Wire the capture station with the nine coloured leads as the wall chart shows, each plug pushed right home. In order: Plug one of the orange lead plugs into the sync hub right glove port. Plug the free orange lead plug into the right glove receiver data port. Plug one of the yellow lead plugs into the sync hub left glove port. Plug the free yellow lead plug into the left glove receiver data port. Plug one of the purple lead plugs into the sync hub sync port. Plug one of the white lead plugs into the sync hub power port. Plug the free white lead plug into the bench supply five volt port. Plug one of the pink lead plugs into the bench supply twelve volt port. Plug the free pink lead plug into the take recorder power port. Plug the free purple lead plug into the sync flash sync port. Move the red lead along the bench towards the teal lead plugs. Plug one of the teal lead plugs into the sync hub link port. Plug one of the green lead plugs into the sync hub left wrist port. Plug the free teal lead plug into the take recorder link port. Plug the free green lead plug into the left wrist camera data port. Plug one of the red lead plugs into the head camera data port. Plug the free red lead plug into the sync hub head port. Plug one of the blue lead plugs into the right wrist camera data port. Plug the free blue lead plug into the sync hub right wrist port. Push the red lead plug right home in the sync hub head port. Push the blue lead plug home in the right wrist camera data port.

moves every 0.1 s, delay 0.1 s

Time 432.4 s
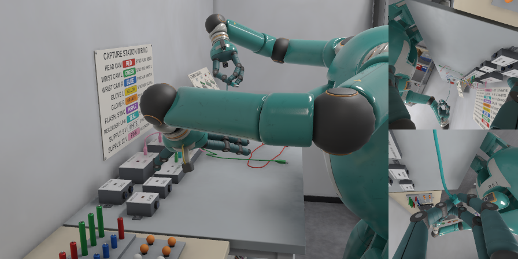C514 R520537576515577438599485505000t500492644i512515647m488496641e576518639 L496569462529567568405525516126t500601626i512398629m488398628e545532390

R477481549508495507500e489477491
R477481548508495507500e492467490
R477481548508495507500e491461486
R476483546508495507500e487463481
R474490535510494508500e482474478
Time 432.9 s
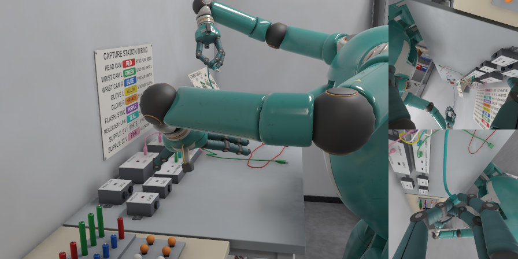C514 R507526603510586449599497514000t500492644i512515647m488496641e570501631 L496569462529567568404525517126t500601626i512398629m488398628e545532390

R470501520512493510500
R465513500513492512500
R461523484514491513500
R459530475515491513500
R460532471515491514500
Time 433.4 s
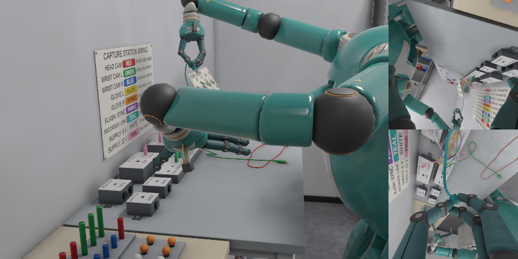C514 R489531606497595469595513530000t500492644i512515647m488496641e561499622 L496569462529567568405525517126t500601626i512398629m488398628e545532390

R465534469515490515500
R471535468516490515500
R479539465517489516500t500522487i500468483
R485541463517488516500
R488541462516488517500
